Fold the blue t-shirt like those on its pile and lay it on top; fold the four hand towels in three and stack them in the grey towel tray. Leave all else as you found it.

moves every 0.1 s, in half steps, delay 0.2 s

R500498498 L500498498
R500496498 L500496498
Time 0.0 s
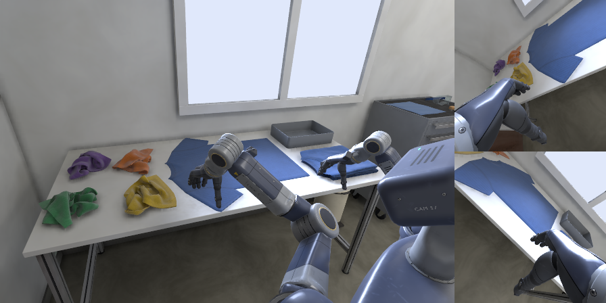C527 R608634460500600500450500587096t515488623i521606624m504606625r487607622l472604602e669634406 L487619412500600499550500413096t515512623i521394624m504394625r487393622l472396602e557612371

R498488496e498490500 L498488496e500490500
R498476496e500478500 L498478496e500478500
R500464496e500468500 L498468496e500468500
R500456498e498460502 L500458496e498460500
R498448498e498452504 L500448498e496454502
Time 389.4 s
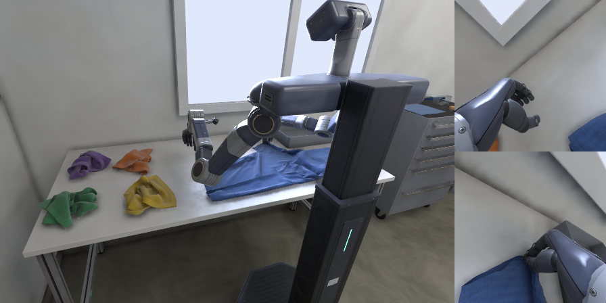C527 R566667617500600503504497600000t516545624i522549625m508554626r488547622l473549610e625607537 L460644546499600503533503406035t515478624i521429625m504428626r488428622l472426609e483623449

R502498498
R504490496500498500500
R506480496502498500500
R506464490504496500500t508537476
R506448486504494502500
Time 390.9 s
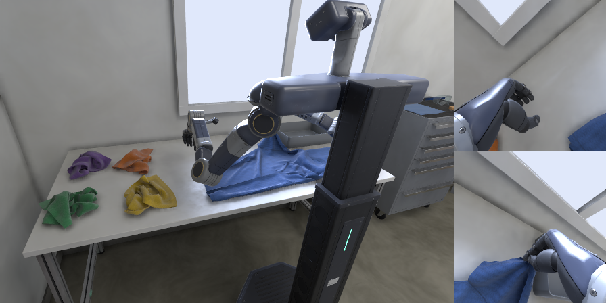C527 R571636602499599510486490598000t513551622i522547625m503556628r488547622l473549610e644609535 L460644546499600503533503406035t515478624i521429625m504428626r488428622l472426609e483623449

R519458444500486500500
R519464442498486500500
R521472440498486500500
R521480440498486500500e530508482
R521488438498486500500e530508480
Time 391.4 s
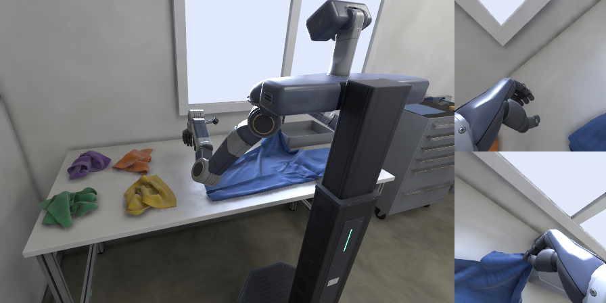C527 R576625587497599510473489596000t513552621i522547624m506558629r488547622l473549610e653610531 L460644546499600503533503406035t515478624i521429625m504428626r488428622l472426609e483623449

R521496438498484498500e528514474
R523502438496484498500t508533478e526516470
R523506436494484498500e527518466
R523508436496484498500e525518464
R521510438496484498500e525518462
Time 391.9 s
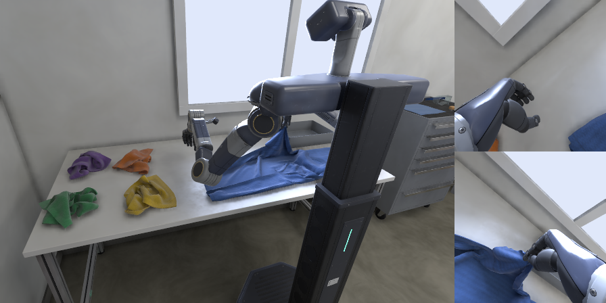C527 R582624570497600508459492591000t513552621i522547624m506559629r488547622l473549610e661614522 L460644546499600503533503406035t515478624i521429625m504428626r488428622l472426609e483623449

R521514440494484498500e521516464
R521518444492486496500e519514466
R519524446490486494500
R517532450488486492500
R515538454488486492500
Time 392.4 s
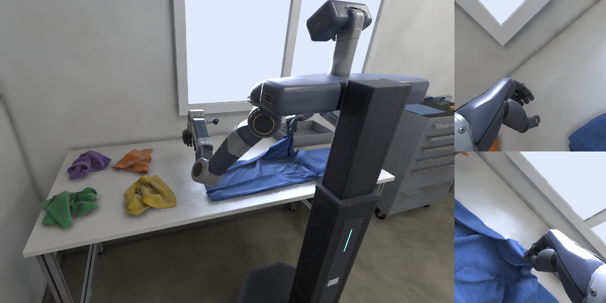C527 R587628554499600502446498584000t513552621i522547624m506559629r488547622l473549610e667619512 L460644546499600503533503406035t515478624i521429625m504428626r488428622l472426609e483623449

R513538460490488492500
R511534468492490494500
R508526476494492496500
R504514486
hold
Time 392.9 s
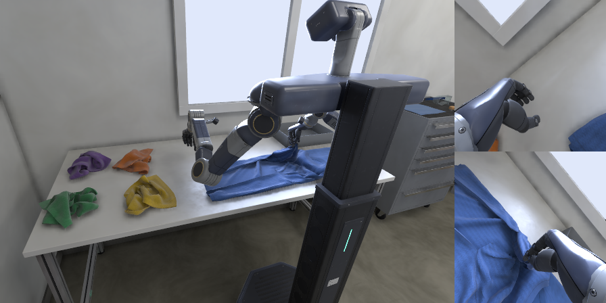C527 R591638543505600493437509577000t513552621i522547624m506559629r488547622l473549610e670622503 L460644546499600503533503406035t515478624i521429625m504428626r488428622l472426609e483623449

hold
R502498500
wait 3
R504504492
R506508482498498498500
R506512474
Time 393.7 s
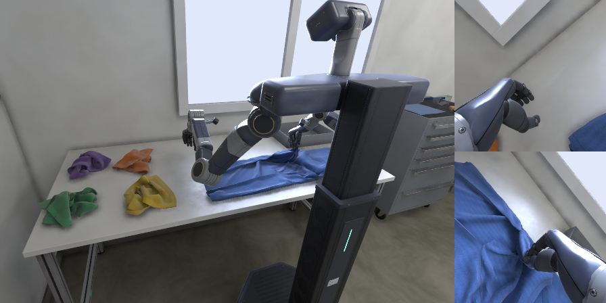C527 R592639542506600492437510577000t513552621i522547624m506559629r488547622l473549610e670623502 L460644546499600503533503406035t515478624i521429625m504428626r488428622l472426609e483623449

R508516470498498498500
R509522468496496496500e514498478
R509524468496496496500e518494478
R508526470496496498500e516496476
R508530472496496498500
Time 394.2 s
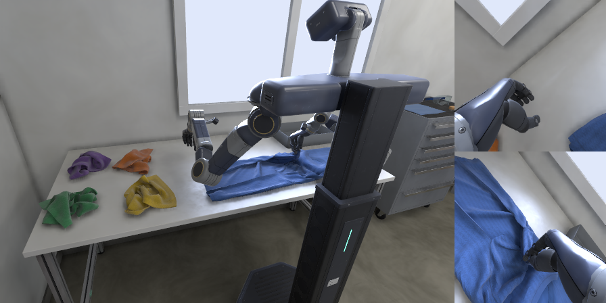C527 R594644534509599490435513575000t513552621i522547624m506559629r488547622l473549610e673623495 L460644546499600503533503406035t515478624i521429625m504428626r488428622l472426609e483623449

R508532474496498496500
R508532476496500496500
R506532480
R506532482498500498500
R504526486498500498500
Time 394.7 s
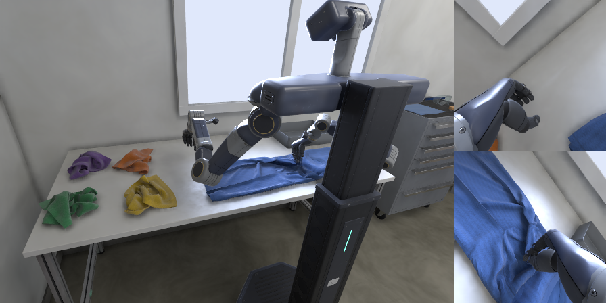C527 R595652527512598487434518573000t513552621i522547624m506559629r488547622l473549610e677621490 L460644546499600503533503406035t515478624i521429625m504428626r488428622l472426609e483623449

R502518490498500498500
R502510494
hold
hold
hold
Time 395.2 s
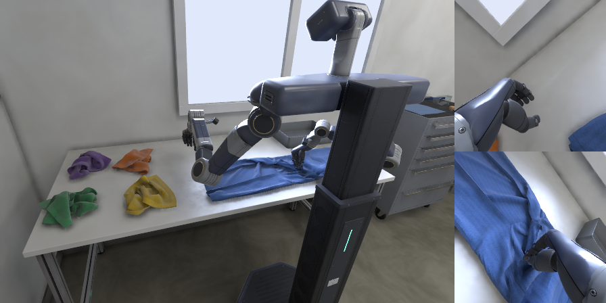C527 R596658525514598485434520573000t513552621i522546624m506559629r488547622l473549610e679620488 L460644546499600503533503406035t515478624i521429625m504428626r488428622l472426609e483623449

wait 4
R502504498t507528482i497482490m499482490r500502500l499502500
R502510498t504508495i499499499m498494495r499508500l498509501
R500510500t503481502i500515501m500509498r499518500l498517501
R500508500t504474504i500522502m502513499r500522501l500516500
Rt504468504i501519501m502510497r501514500
Rt502482502i500512501m500504498l501506499
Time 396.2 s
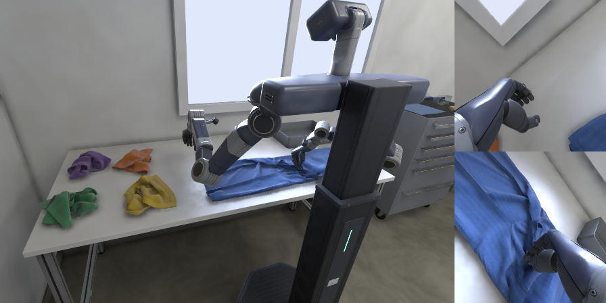C527 R596659525513598485434520573000t511547620i521551624m503563627r487560622l471562611e679620488 L460644546499600503533503406035t515478624i521429625m504428626r488428622l472426609e483623449

Rt500494501m500500499l501505499
Rt500501500i499502500
R502494498m500499500
R502490498
R500492498
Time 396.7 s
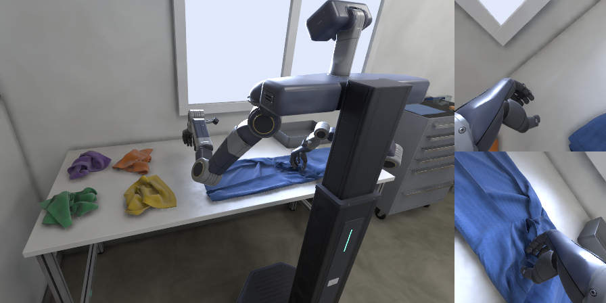C527 R596660525513598485434520573031t515524624i521569626m504570626r488570622l472572609e679620488 L460644546499600503533503406035t515478624i521429625m504428626r488428622l472426609e483623449

R500496498
hold
hold
hold
R500490498500498500500 L504498496500506500500
R500478498502494502500 L506498492500514500500
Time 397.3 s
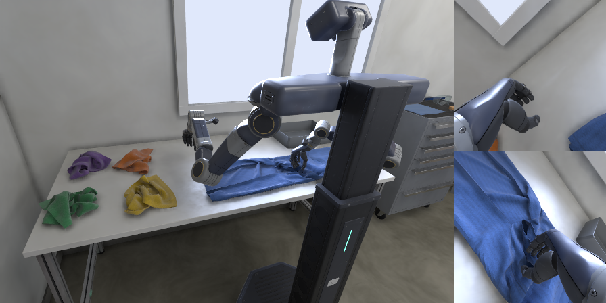C527 R596658525514598485434520573030t515524624i521569625m504569625r488570622l472572609e679620488 L460644546499600503533503406035t515478624i521429625m504428626r488428622l472426609e483623449

R500470498502492504500 L508498488500522500500
R500466500502492504500 L510498484500528500500
R496466502504488504500 L510500482500532500500
R494472504504484504500 L512500482500534500500
R490480508502478502500e494498520 L512500480500532500500
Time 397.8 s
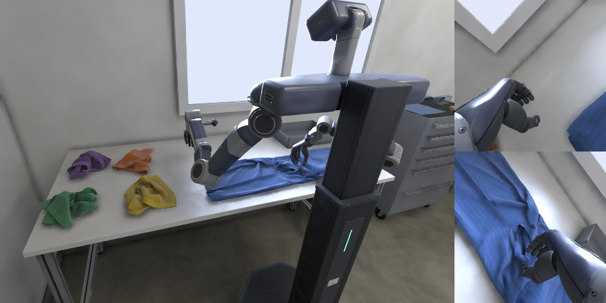C527 R595651525512599489428516568030t515524624i521569625m504569625r488570622l472572609e679619490 L462644543499600503511503401035t515478624i521429625m504428626r488428622l472426609e482622446

R486486516502470502500e492498530 L510500480500532500500
R480488524502466502500 L510502480500532500500
R476490530500466502500 L512502480500532500500
R473492536500466502500 L512500482500532498500
R471492538502466502500 L510500482500532498500
